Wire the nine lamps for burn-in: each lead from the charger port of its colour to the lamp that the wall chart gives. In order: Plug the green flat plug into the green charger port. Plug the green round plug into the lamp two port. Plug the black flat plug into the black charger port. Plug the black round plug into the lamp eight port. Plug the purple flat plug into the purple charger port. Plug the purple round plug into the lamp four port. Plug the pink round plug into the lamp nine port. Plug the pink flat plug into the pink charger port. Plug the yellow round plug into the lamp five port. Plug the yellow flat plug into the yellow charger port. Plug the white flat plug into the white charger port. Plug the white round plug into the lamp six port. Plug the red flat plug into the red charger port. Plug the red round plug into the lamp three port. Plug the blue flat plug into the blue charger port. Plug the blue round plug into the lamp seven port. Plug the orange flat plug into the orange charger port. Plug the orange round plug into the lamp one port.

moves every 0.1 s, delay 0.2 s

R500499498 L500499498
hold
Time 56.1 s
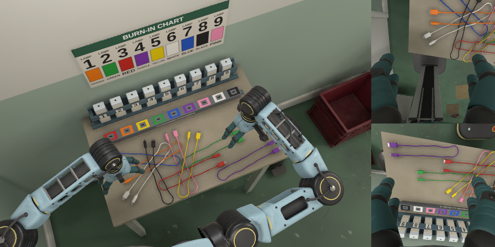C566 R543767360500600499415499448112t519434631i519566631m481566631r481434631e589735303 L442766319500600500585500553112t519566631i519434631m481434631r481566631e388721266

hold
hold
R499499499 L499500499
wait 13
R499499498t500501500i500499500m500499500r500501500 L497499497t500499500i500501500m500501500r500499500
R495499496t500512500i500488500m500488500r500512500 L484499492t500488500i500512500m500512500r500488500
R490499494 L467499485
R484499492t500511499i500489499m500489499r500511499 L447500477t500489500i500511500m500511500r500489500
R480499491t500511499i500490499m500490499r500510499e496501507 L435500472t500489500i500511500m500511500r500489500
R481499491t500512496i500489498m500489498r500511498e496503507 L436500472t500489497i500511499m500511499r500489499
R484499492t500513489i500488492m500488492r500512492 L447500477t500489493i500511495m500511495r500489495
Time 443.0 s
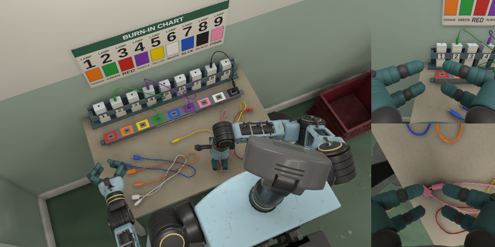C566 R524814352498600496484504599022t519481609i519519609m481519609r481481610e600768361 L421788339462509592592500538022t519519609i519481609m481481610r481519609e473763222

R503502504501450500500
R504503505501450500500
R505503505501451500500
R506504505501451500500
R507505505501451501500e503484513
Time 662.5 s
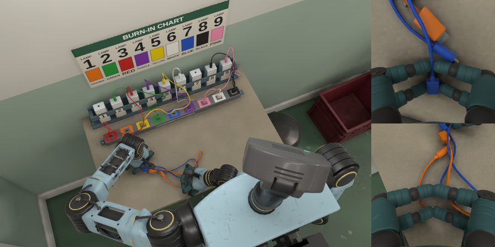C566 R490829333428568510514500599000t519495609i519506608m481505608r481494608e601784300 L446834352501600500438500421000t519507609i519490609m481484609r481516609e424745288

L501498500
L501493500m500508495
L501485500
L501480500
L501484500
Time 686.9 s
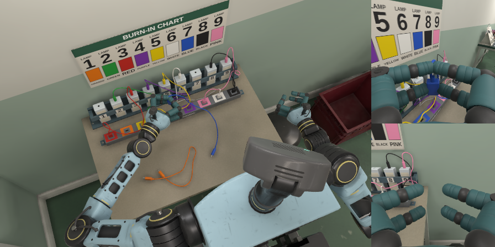C566 R589788408462509592592500538022t519481609i519519609m481519609r481481609e635764288 L479762391541502591591497459000t519505606i519495606m481487607r481513607e425752272

L493568523496457502500
L505567523495458501500
L517560522495464501500
L524550520496472500500
L524535515498483500500
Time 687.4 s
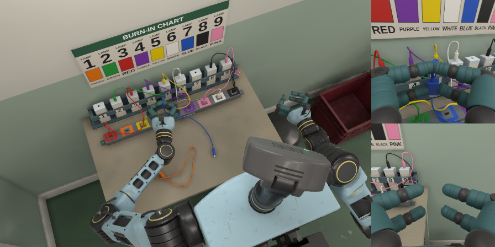C566 R589788408462509592592500538022t519481609i519519609m481519609r481481609e635764288 L470790401486504599599499514000t519505606i519495606m481487607r481513607e440768284

L520523511
L512512506
hold
hold
hold
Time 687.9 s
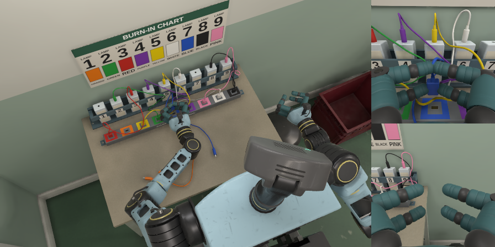C566 R590788408462509592592500538022t519481609i519519609m481519609r481481609e635764288 L478805408462507592593500538000t519505606i519495607m481487607r481513607e460777295

L500499500499500500500
hold
hold
hold
hold
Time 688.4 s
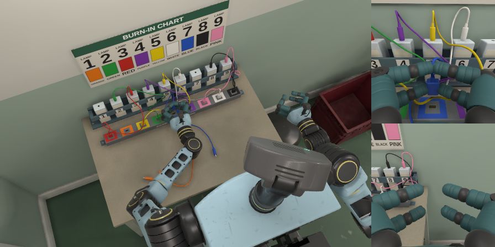C566 R590788408462509592592500538022t519481609i519519609m481519609r481481609e635764288 L478806408462507592593500538000t519505606i519495607m481487607r481513607e461777296

hold
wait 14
L499505499
L499512499499500500500
L499518497498500500500e504500504
L500520496497500500500e504500503
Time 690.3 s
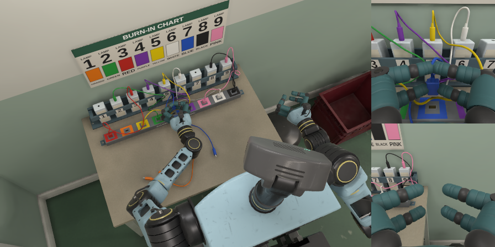C566 R590788408462509592592500538022t519481609i519519609m481519609r481481609e635764288 L478806408462508592593500538000t519505606i519495607m481487607r481513607e461777296

L501516496
L500511497
L500506499
L499504500
L499502501
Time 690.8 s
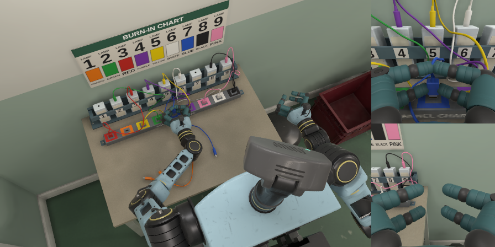C566 R590788408462509592592500538022t519481609i519519609m481519609r481481609e635764288 L478813407462510592592502538000t519505606i519495607m481487607r481513607e463777297

L499501501
L499500501
L499500501
hold
L499500500
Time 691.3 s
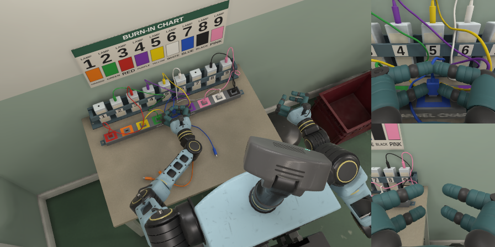C566 R590788408462509592592500538022t519481609i519519609m481519609r481481609e635764288 L478814408462510592592502538000t519505606i519495607m481487607r481513607e464777297

hold
L499500500
hold
L499501499
hold
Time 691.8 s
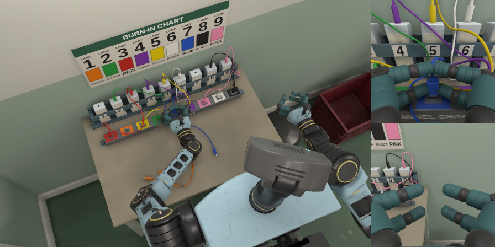C566 R590788408462509592592500538022t519481609i519519609m481519609r481481609e635764288 L478814409462510592593502538000t519505606i519495607m481487607r481513607e464777298

L500502498
hold
hold
hold
hold
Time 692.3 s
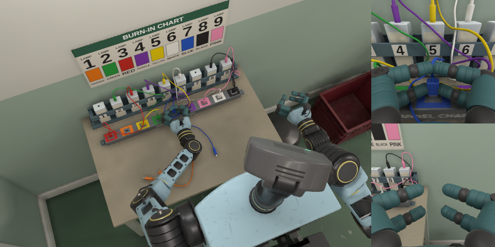C566 R590788408462509592592500538022t519481609i519519609m481519609r481481609e635764288 L478815408462510592593502538000t519505606i519495607m481487607r481513607e464777298

hold
hold
hold
L499504499
L499507499
L499510499
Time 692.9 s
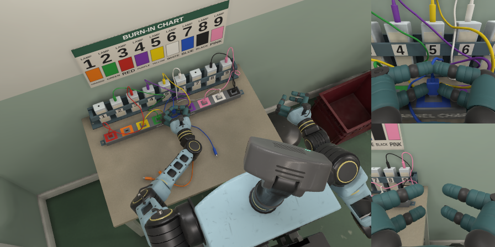C566 R590788408462509592592500538022t519481609i519519609m481519609r481481609e635764288 L478815408462510592593502538000t519505606i519495607m481487607r481513607e464777298

L499511499
hold
hold
hold
L499505499
